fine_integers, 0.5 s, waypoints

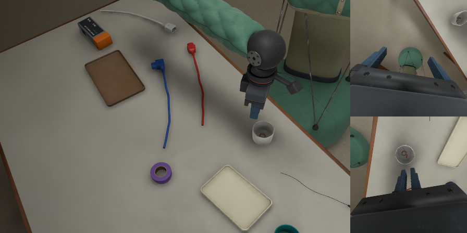R 760 -74 110, 9 -1 -100, 99 8 9, 12. L 614 187 259, 0 0 -100, 0 -100 0, 110. Camera 1341 57 885, -50 -33 -80, -43 90 -11
76021,-7364,11004,20771,22534,802,1181,61432,18662,25919,-31407,-27,36,11000

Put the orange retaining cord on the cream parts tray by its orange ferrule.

76227,-4576,5938,24234,18597,1013,1179,61435,18652,25958,-31400,-31,16,11000
